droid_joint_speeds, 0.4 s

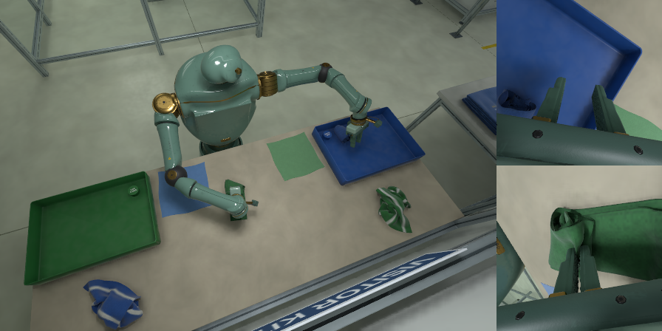R joints 85 13 -78 64 152 -132 25, 486 -53 37, -57 13 -81, 80 -17 -58, 5. L joints 135 94 -110 99 108 -94 53, 478 585 175, 40 13 -91, 33 -94 1, 36. Torso joints 232. Base. Camera 857 -163 1094, -42 19 -89, 34 94 4

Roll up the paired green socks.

[0.01, 0.00, 0.00, -0.01, 0.01, 0.00, 0.01, 0.82, 0.00, 0.00, 0.00, 0.00, 0.00, 0.00, 0.00, 0.67, 0.000, 0.000, 0.000, 0.000]
